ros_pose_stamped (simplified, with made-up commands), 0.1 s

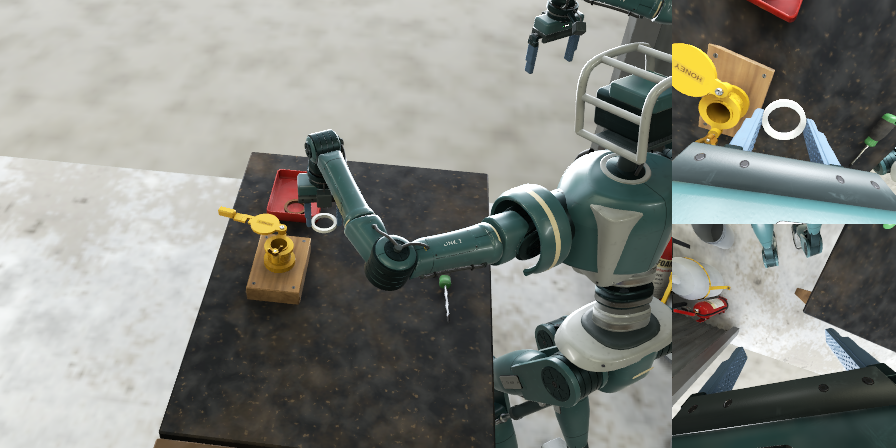R 402 -108 1215, 0 0 -100, 0 100 0, 110. L 362 521 1002, 0 -2 -100, -44 -90 2, 56. Base. Camera -790 1152 2204, 64 -37 -68, -48 -88 2
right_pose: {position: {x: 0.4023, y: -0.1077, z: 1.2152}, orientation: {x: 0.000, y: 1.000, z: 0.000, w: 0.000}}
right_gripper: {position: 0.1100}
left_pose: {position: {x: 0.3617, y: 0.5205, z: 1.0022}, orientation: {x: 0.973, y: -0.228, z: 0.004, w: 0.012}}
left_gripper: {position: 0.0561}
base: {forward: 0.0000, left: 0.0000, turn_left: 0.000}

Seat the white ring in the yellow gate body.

right_pose: {position: {x: 0.4026, y: -0.1079, z: 1.2150}, orientation: {x: 0.000, y: 1.000, z: 0.000, w: 0.000}}
left_pose: {position: {x: 0.3742, y: 0.5820, z: 1.0090}, orientation: {x: 0.974, y: -0.227, z: 0.004, w: 0.004}}
left_gripper: {position: 0.0461}
base: {forward: 0.0000, left: 0.0001, turn_left: 0.000}
